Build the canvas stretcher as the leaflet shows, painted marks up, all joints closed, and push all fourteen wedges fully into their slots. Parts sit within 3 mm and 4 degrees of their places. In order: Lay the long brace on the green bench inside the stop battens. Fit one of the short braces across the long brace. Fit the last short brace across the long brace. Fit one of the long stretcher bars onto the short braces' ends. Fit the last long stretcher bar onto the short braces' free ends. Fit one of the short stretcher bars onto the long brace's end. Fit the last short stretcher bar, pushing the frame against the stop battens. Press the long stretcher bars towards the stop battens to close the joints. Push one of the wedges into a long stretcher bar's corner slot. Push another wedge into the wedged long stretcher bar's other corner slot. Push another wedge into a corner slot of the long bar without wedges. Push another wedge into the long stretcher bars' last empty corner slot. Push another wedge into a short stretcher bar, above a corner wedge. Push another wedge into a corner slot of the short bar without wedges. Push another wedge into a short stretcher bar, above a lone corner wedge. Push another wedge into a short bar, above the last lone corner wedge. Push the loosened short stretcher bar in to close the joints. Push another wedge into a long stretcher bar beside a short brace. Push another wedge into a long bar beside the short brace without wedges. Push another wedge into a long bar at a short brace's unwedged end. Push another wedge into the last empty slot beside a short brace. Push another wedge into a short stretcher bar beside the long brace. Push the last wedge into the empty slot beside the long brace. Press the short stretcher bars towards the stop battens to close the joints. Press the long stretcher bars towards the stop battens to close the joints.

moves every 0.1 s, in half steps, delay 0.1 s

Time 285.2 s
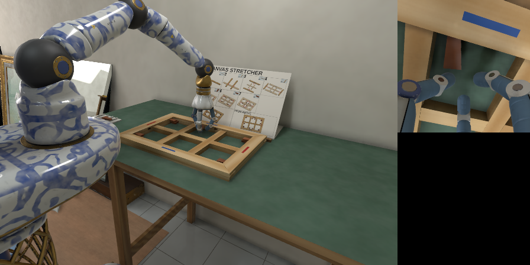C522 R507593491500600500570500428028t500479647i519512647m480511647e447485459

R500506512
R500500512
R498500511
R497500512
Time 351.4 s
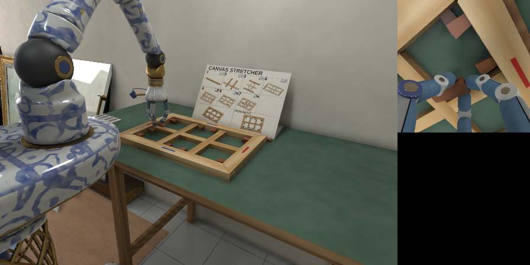C522 R466584482498600497515504599017t500479648i510506647m486510647e439458443

R624500471498506499500e561524492
R626500472500506500500e564528489
R627502470500504500500
R624502471498504499500
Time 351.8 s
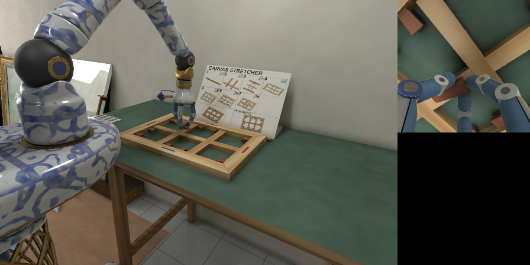C522 R493584475497600496519505598017t500479648i510506647m486510647e453464441

R623502473498506499500
R613500474500504500500
R599502477500504500500
R587504479
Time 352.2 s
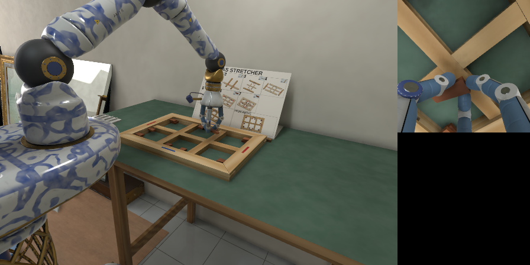C522 R519584469496600495522506597017t500479648i510506647m486510647e467474437

R575512484
R553532489501502498500
R530546497
R512534500
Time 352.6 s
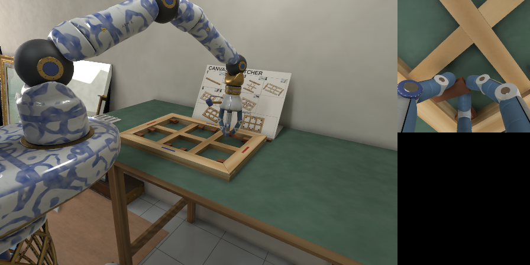C522 R533589466496600495524506597017t500479648i510506647m486510647e475484436

hold
R499502502
hold
R501502503
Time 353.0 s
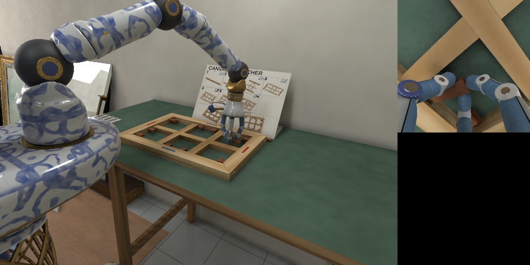C522 R534592465497600496524505597017t500479648i510506647m486510647e476485436

R505508499501496498500
R510514494503494495500
R511512493
R510506494501498498500
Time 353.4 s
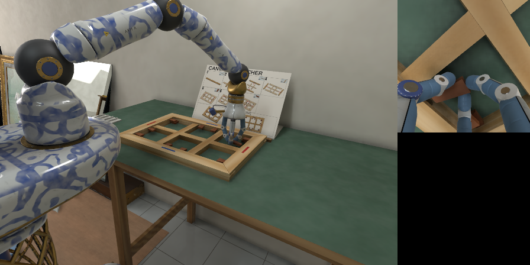C522 R536594464499600497521503598017t500479648i510506647m486510647e477486435

R508502495
R508502495
R509502493
R509502493502500501500
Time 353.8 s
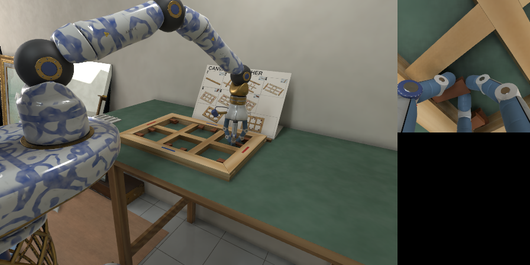C522 R538594463499600497521503598017t500479648i510506647m486510647e477486434

R507500492
R506500494
R504502498
R502502501
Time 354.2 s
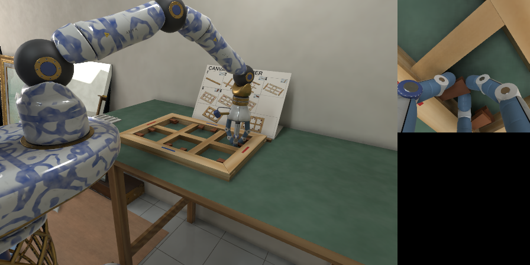C522 R539594461498600498521502598017t500479648i510506647m486510647e479487433

hold
hold
hold
Rt500498500i501501500m499501500
hold
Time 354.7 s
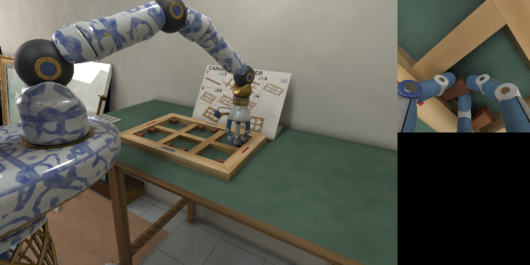C522 R540594461498600498521502598018t500479648i510506647m485510647e479487433

hold
Ri501501500m499500500
Rm498500500
Rt500501499i501501500
Ri501501500
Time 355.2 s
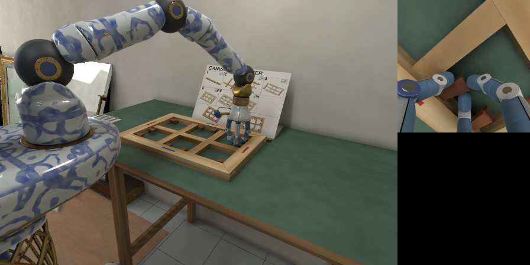C522 R540594461498600498521502598021t500477648i512507647m484510647e479487433

Rt500501499m499500500
Rt500501500i501500500m499500500
Ri501500500m499500500
Ri501500500
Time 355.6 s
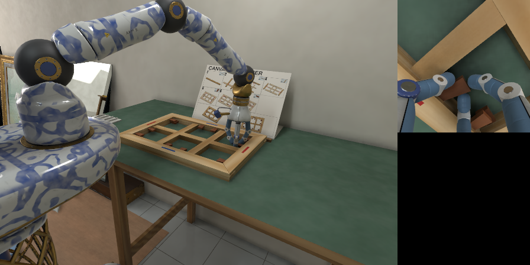C522 R540594461498600498521502598022t500478647i512508647m483510647e479487433

Ri501501500m499501500
Ri501501500
Ri501501500m499501500
R499494502i506503499m499501499
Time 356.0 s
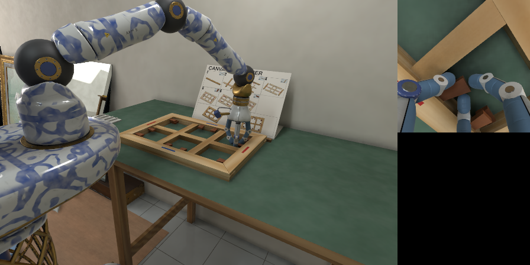C522 R540594461498600498521502598023t500479647i514508647m482511647e479487433

R499480502
R495478513500504500500
R486486536501514498500m499500500
R487500546502518497500
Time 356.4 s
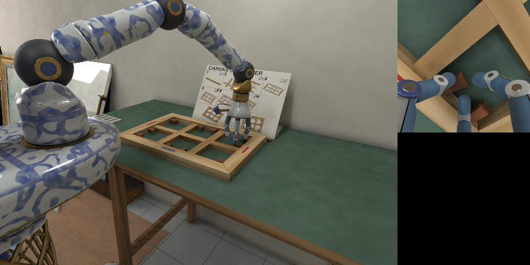C522 R539590463499600498523502597027t500479647i519511646m481512646e478485433

R495510536501518498500
R502518520500512500500
R504522509500506500500
R503518502
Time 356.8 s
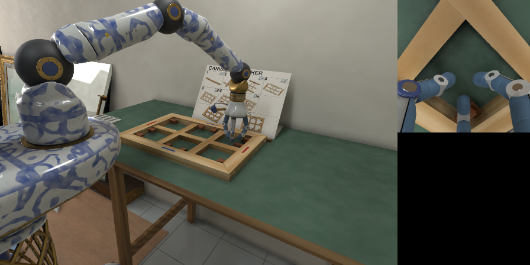C522 R538594469499600499534501594028t500479647i519511646m480511646e477489437

R505510496
R502504492
R501500491
R501498491
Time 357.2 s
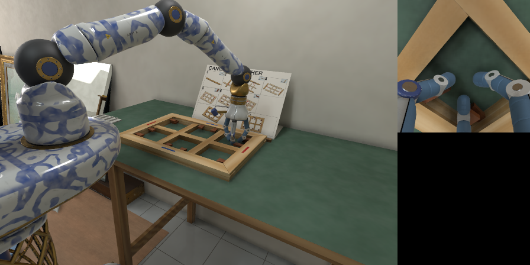C522 R539595468499600499534501594028t500479647i519511646m480511646e478489436

R501498491
R502498492
R503498495
R505500496
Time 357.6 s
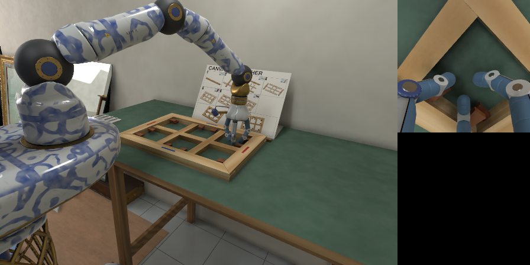C522 R539594465500600499534501594028t500479647i519511646m480511646e478488435

R505500499
R504500500
R504500500
R501498503
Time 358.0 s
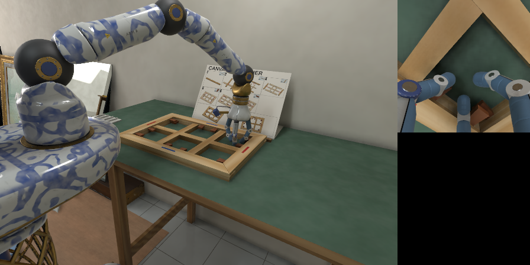C522 R540594464499600499534501594028t500479647i519511646m480511646e479488434

R496496507t500500499
R494486515
R498474527
R501474526
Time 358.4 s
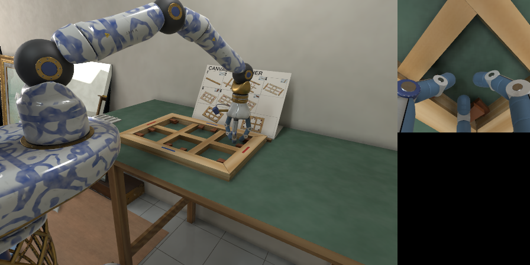C522 R540592466500600499534501594028t500479646i519511646m480511646e478488435

R501488514
hold
hold
R508482486500524500500
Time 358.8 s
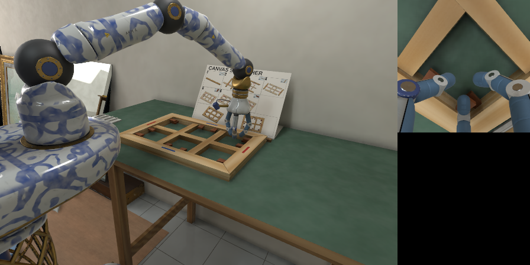C522 R540589469500600499534501594028t500479646i519511646m480511646e477487436

R517466471500550500500
R525474457501568498500
R532490449501580498500
R537500445500588500500
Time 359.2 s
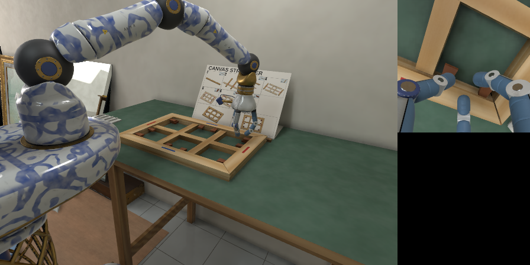C522 R544584461500600500568500573028t500479646i519511646m480511646e477485434

R537502445498588499500
R534500446498588499500e514516492
R533500445498590499500e514518492
R534500446498588499500e517520487
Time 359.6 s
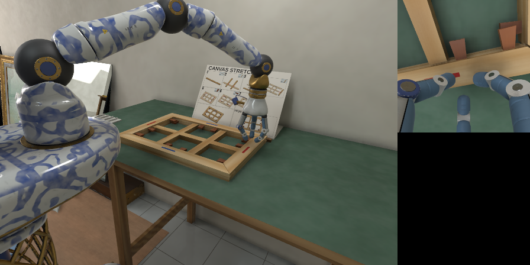C522 R553584447500600500600500507028t500479646i519511646m480511646e481488431

R534504446498586499500e519522483
R533514452499578497500e519526483
R525522461499564497500e520528486
R515516479500538500500e510522492
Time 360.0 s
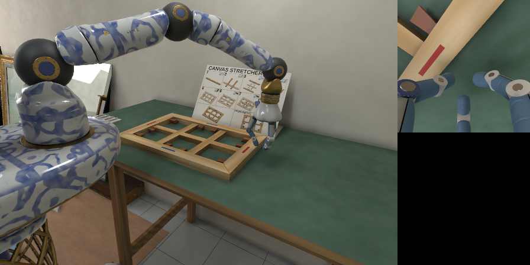C522 R560587437500600500587500451028t500479646i519511646m480511646e485493427

R504506493500514500500e503510499
R499500502
hold
R501502503
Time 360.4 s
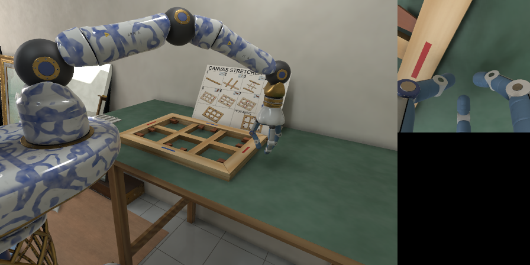C522 R561587435500600500584500446028t500479646i519511646m480511646e486495427

R498514503498500499500
R498526503
R498530503
R495528504
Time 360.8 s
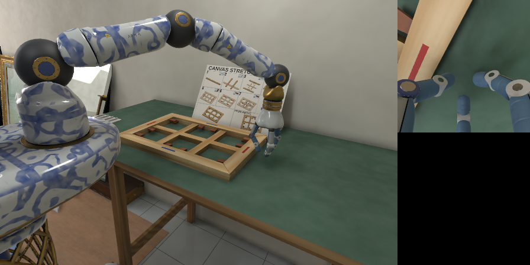C522 R561591436500600499584500446028t500479646i519511646m480511646e486496428

R491516507
R488504509
R486500512
R482500515
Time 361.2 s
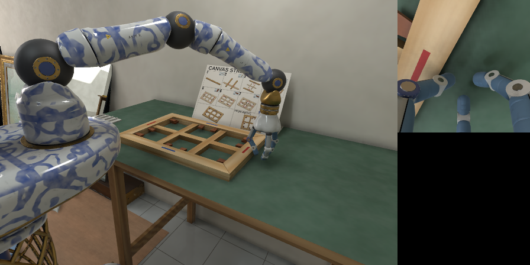C522 R559594437500600500584500446028t500479646i519511646m480511646e485497429

R485500514t500500501
R487500511t500497502
R490500508500500500500t500492504
Rt500486506
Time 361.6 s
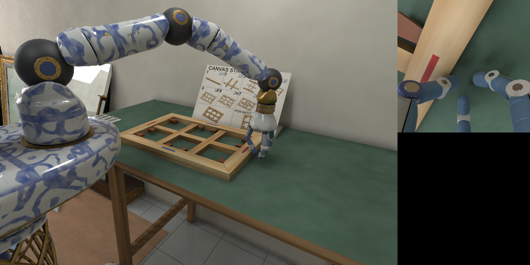C522 R557593438501600500584499446024t500485645i519511646m480511646e483494431

Rt500480506
Rt500475506
R494504506t500475505
R504500500t500475504
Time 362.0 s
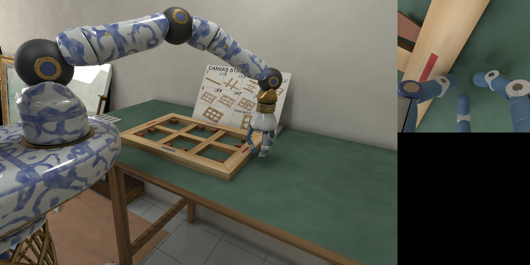C522 R557593438501600500584499446027t500481646i519511646m480511646e484494430

R513492494t500476504
R509470493500502500500t500481503
R490454497500508500500t500492501
R456458492500526500500t500509498
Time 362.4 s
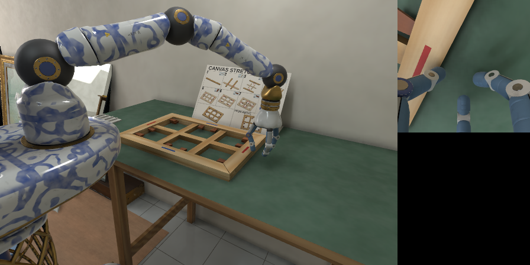C522 R558587436501600500583499444040t500461650i519511646m480511646e483492429

R423476485500544500500t500516497
R398490479500558500500t500513498
R383496475499566502500t500507499
R379498473498570503500
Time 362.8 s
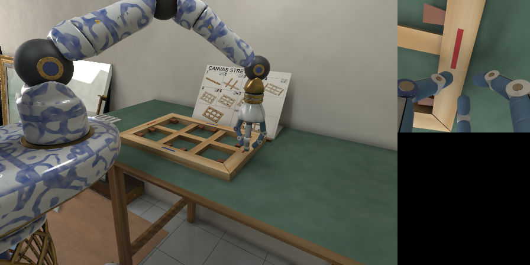C522 R539584431501600501554500416029t500477647i519511646m480511646e471475434

R376500471498572503500
R376500473499570502500
R376500473499570502500
R379502473498570503500
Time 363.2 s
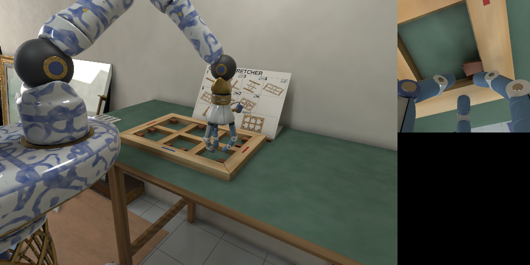C522 R515584425501600501511501401028t500479647i519511646m480511646e460465435

R381502474498568503500
R393502476498562503500
R411502482499552502500
R429512486497542501500
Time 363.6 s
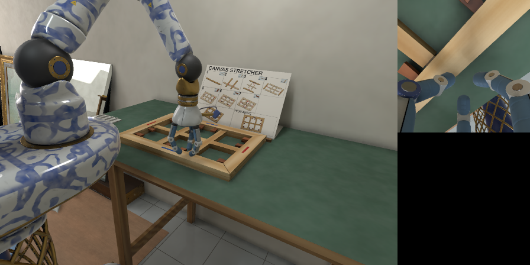C522 R489584419501600501460501408028t500479647i519511646m480511646e445454434

R443522490496532502500
R468518495498518503500
hold
R499500502
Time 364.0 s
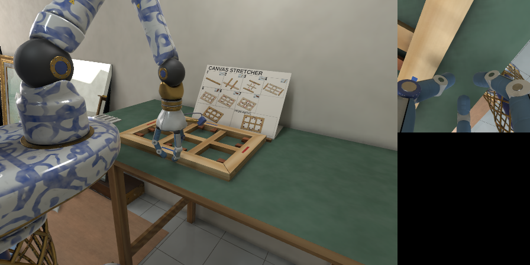C522 R482587417499600499447499415028t500479647i519511646m480511647e444454434

R499500502500500500500
hold
hold
R504516500501500498500
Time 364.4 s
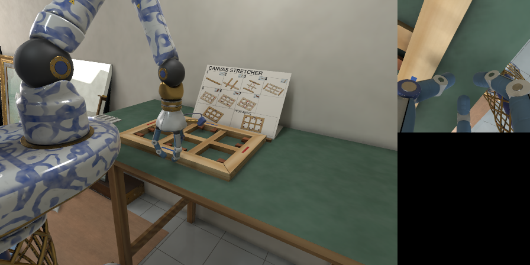C522 R481587416499600500447499415028t500479647i519511646m480511647e444454434

R507530500
R504532500
R502526504
R504514509
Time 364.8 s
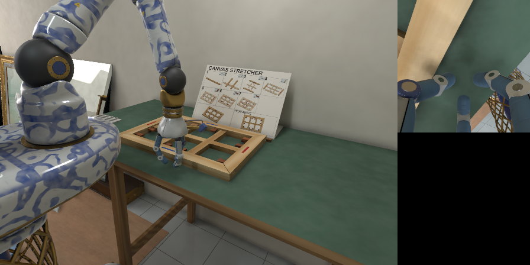C522 R483593416500600500447500415028t500479647i519511646m480511647e451457434

R506504513
R508500518
R511500521
R510500518
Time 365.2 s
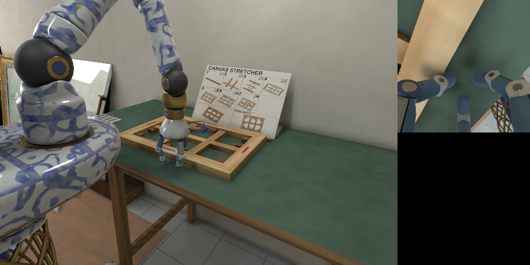C522 R484594419500600500447500415026t500481646i519511646m480511647e450459436

R508500514t500496501
Rt500491503
Rt500484504
R503502506t500479506
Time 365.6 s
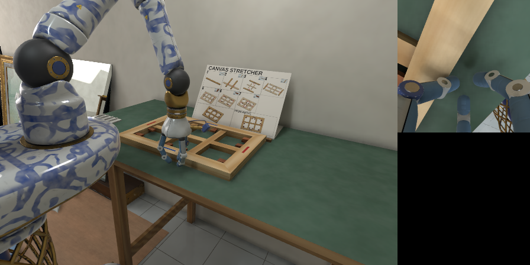C522 R485593420500600500447500415024t500485644i519511646m480511647e450459437

Rt500474506
R503502506t500470507
R498496496t500470506
R491488488t500470506
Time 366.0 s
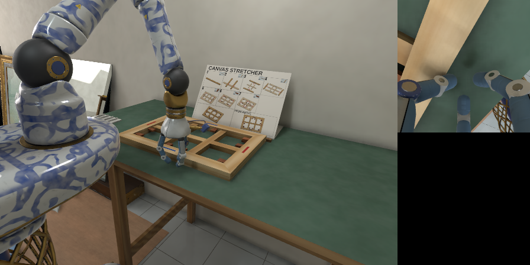C522 R484593419500600500446500416028t500480646i519511646m480511647e450459437

R492468490t500476504
R494448506500496500500t500489502e450470494
R486440531500476500500t500508499
R473440554497454501500t500519497
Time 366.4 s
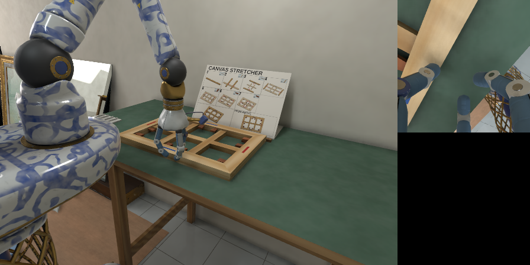C522 R482583420501600501453501412040t500461651i519511646m480511647e440451433

R460444579497432501500t500517496
R453448600500414500500
R449450609500404500500t500504499
R448450611499402502500
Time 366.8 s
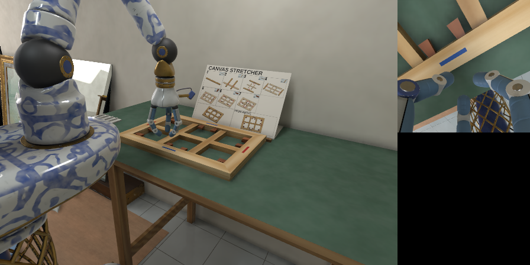C522 R473571439501600501511500401029t500478647i519511646m480511647e423444429

R448450611499404502500t500501500
R449450609500406500500
R449450609502404501500
R448450611501404503500
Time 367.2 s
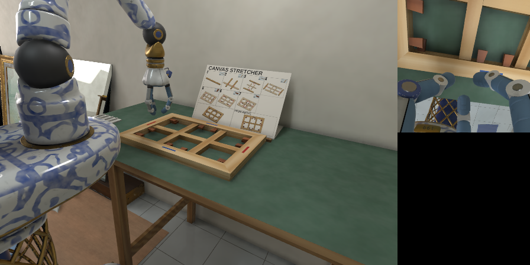C522 R463561460501600500568500426028t500479647i519511646m480511647e417442425

R450450612499404502500
R450452612500404500500
R450452608502408501500
R452454604501412503500
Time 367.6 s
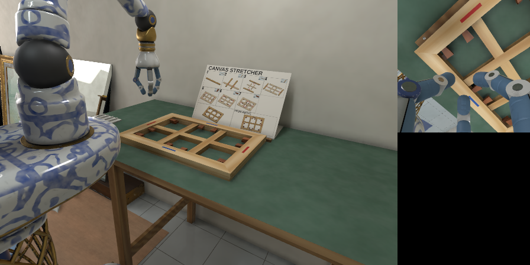C522 R452550483501600500599499490028t500479647i519511646m480511647e414443427

R457460596501420503500
R462466584501430503500
R478480550502460501500
R493494519502486501500
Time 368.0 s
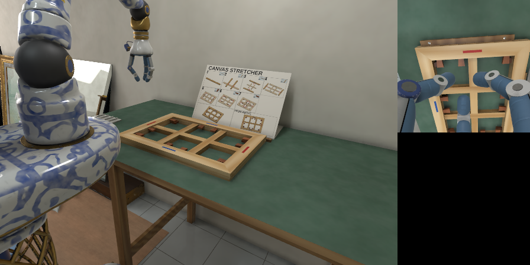C522 R443542502500600500589500545028t500479647i519511646m480511647e413447434

hold
hold
Rt500488500i510506500m490506500
R499502502t500482502i513508502m487507502
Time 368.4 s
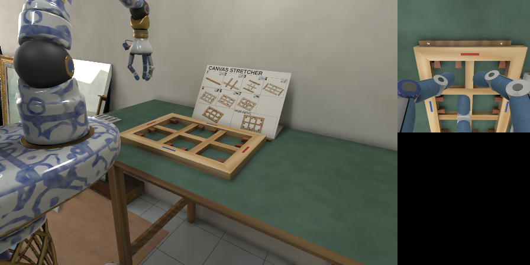C522 R443541502500600500589500546029t500478647i520511646m480512647e414447434

Rt500475503i517510503m483510503
Rt500475501i517510502m483510502
Rt500477500i517510501m483510501
Rt500482499i517510499m483510499
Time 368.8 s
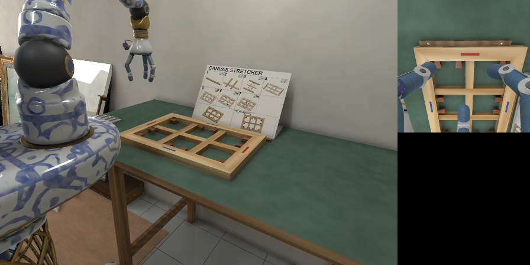C522 R443542502500600500589500546086t500445649i542524649m458524649e414447434

Rt500488499i517510498m483510498
Rt500490499i513508498m487508498
Rt500492500i509505499m490506499
Rt500493500i507504500m493504500
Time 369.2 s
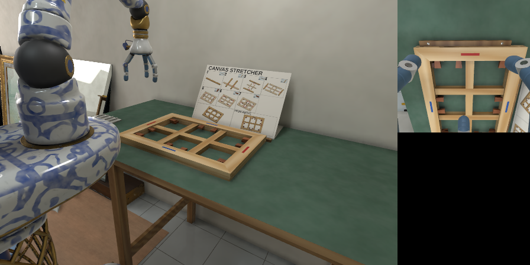C522 R443542502500600500589500546123t500429648i559534648m440535648e414447434

Rt500493500i506503500m494503500
Rt500492498i506503499m494503499
Rt500493498i506503499m495503499
Rt500497499m496502499
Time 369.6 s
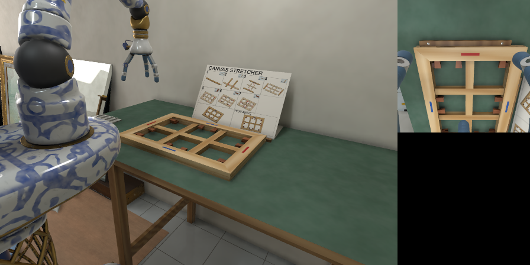C522 R443542502500600500589500546140t500420647i567538647m433539647e414447434

hold
Rt500501500
hold
hold
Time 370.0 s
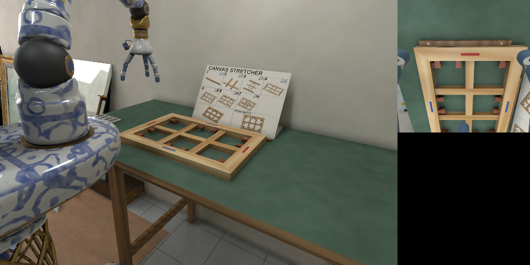C522 R443542502500600500589500546142t500420647i569540647m431540647e414447434

hold
hold
hold
hold
